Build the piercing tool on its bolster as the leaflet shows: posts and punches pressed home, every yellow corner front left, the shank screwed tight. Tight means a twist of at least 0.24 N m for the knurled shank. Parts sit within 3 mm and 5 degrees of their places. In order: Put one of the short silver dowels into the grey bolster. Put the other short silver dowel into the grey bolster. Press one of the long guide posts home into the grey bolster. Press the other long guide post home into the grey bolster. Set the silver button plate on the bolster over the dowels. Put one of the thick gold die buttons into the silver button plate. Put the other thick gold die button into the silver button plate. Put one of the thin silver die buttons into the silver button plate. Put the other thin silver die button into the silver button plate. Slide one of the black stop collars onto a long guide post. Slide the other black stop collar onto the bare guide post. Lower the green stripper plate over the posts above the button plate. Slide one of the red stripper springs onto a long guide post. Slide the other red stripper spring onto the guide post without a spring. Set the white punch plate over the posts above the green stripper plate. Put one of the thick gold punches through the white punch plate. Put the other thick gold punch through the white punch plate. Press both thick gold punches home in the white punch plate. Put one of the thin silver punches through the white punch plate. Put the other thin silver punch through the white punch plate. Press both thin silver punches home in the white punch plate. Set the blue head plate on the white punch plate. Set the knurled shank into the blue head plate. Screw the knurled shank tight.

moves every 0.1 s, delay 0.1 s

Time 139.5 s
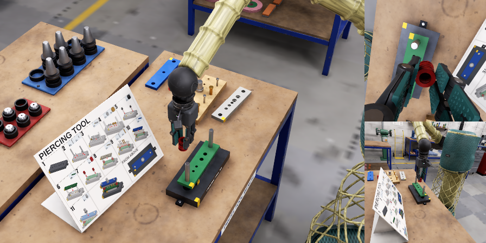C543 R501794539500600500412500547026e567687625

R507512479
R504513488
R502510496
R501506500
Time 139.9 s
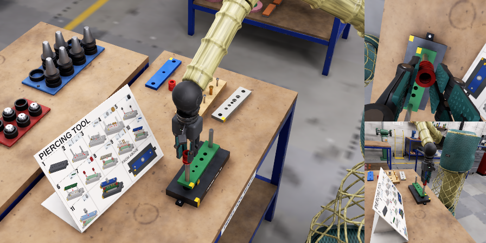C543 R503799533500600500412500547026e566688620

hold
R500500500
hold
hold
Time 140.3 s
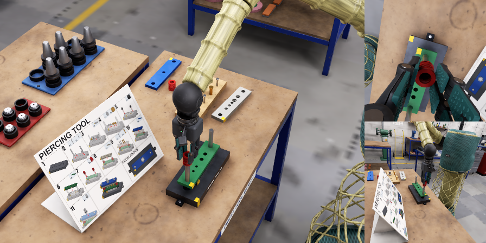C543 R503800533500600500412500547026e566689620

R500500500
R500501501
R500502500
R500502500
R500504500
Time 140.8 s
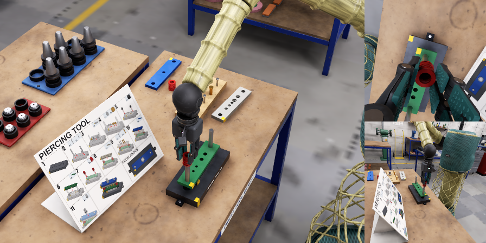C543 R503801533500600500412500547026e565689620

R500506500
R500511500
R500515499e495510499
R500521499e494513498
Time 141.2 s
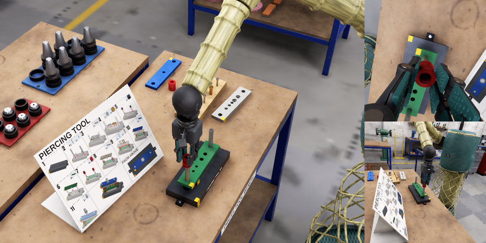C543 R503804533500600500412500547026e565691619

R500525500e494514496
R501525500e494513496
R501523500e494512496
R500520500e495511496
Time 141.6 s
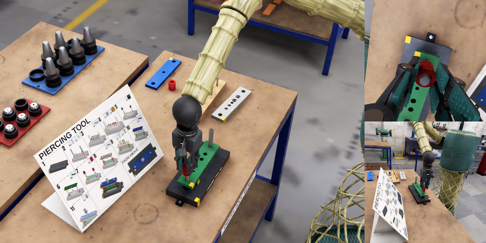C543 R503814533500600500412500547026e562696618

R500515500
R501510500
R501506500
R500503500
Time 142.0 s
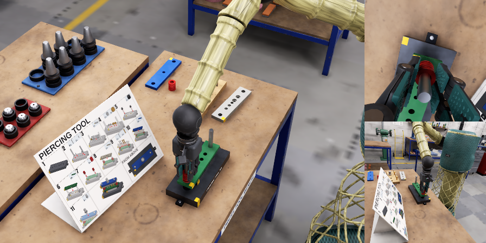C543 R503821533500600500412500547026e561700617

hold
hold
R500500500500500500536
hold
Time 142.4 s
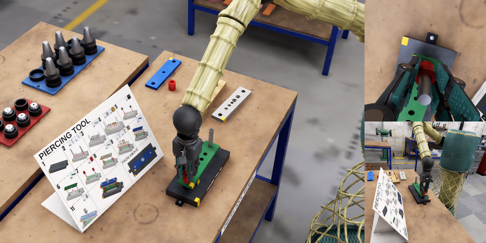C543 R503821533500600500412500547028e561700617

R500499500
R501498500
R501493500
R500487500
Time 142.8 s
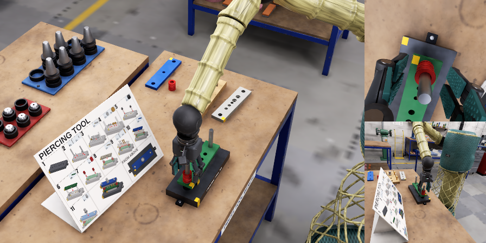C543 R503821533500600500412500547063e561700617

R499476502
R499467506e507485512
R498462518
R497465532
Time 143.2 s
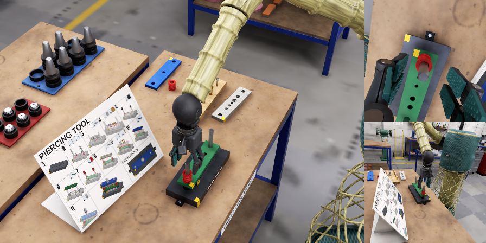C543 R503810535500600500412500547063e563695620

R495471546
R494480555e513490544
R493488559e512496546
R493494561e513499544
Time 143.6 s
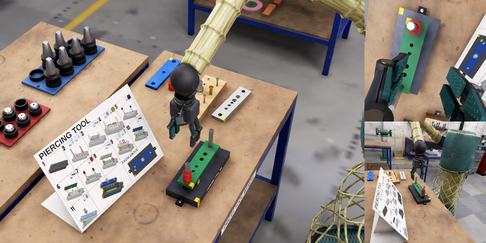C543 R500798559499600499412500547063e570687640

R494498561e513501542
R494500560e513503540
R493503561e513505538
R493506561e513507537
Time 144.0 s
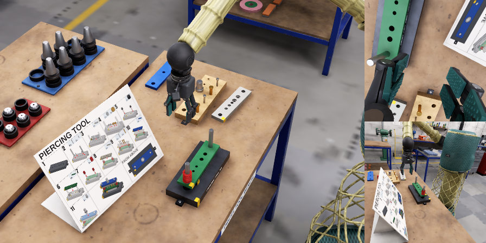C543 R497798586500600499412500547062e576688659

R493508561e513509535
R493510561e513511534
R494511560e513512532
R494512559e513512530
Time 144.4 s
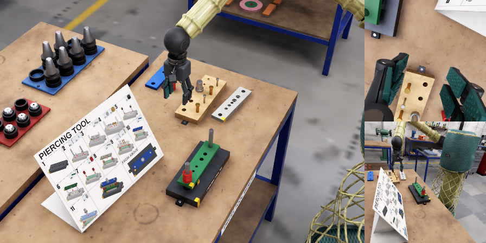C543 R494802612500600499412500547063e582693674

R494514559e512514528
R494515559e511515526
R494517558e510517525
R494518557e509519523
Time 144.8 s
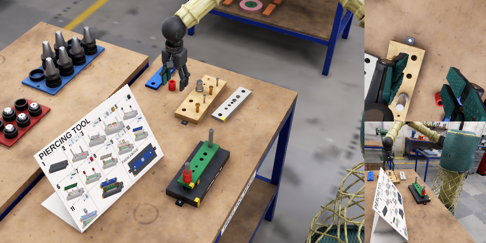C543 R491809638500600499412500547063e588699687

R494520557501500500500e508519520
R494522554e507520518
R495523548
R496523540
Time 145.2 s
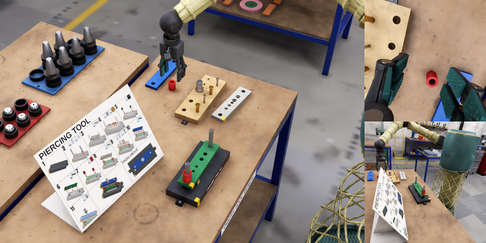C543 R488819662500600500412501547063e590708695

R497521529
R498520518
R499515508
R500510502
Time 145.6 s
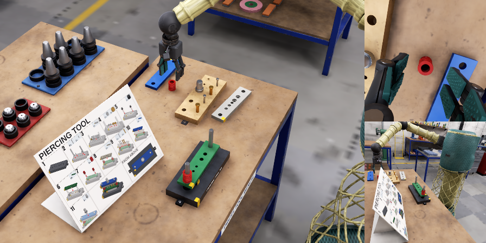C543 R487827671500600500412500547063e590714696

R501505500
R501501499
hold
hold
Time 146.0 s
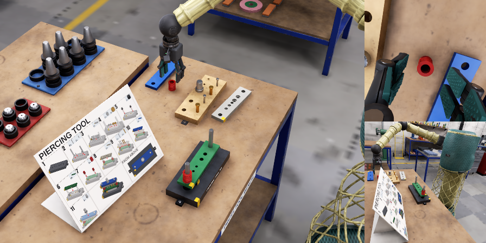C543 R487829671500600500412500547063e590714696

hold
hold
R500499499
hold
hold
R500499499
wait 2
R500505501
R500512502e499510502
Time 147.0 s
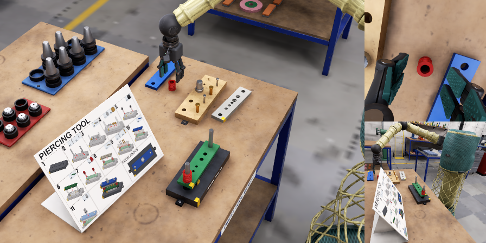C543 R487829671500600500412500547063e589714696

R500518501
R500519500
R501514499
R501508499
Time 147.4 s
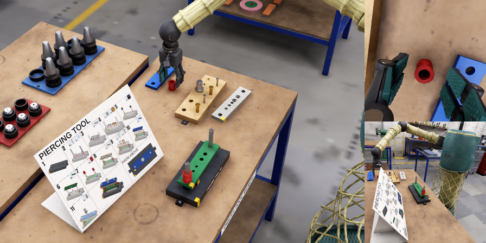C543 R487836672500600500412500547063e588718696

hold
hold
hold
R500501500
R501502500
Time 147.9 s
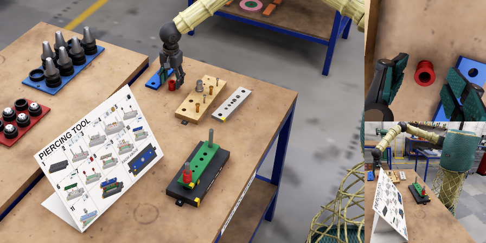C543 R487838672500600500412500547063e588719696

hold
R500500499
hold
hold
R500500499500499500460
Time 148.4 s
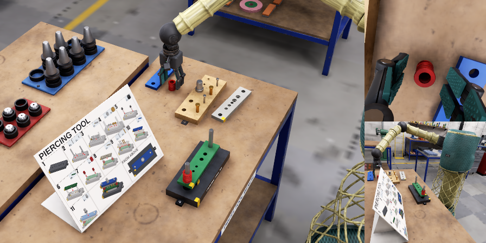C543 R487838672500600500412500547063e588720696

R500500499500499500460
R501499500500500500460
R501499500500500500460
R500499500500500500474
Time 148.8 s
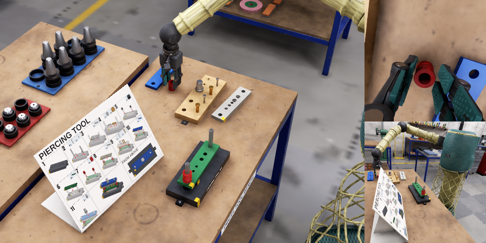C543 R487838672500600500411500546026e588720696

hold
R500499499
R501494498
R502486496
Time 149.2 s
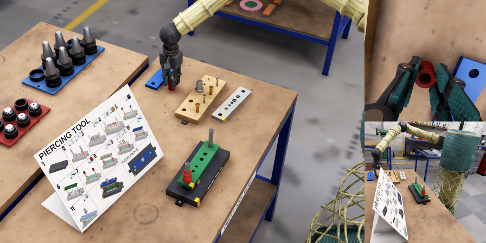C543 R487838672500600500411500546026e588719696

R505477487
R508471476e506481500
R513466462e506475497
R516466453e505472493
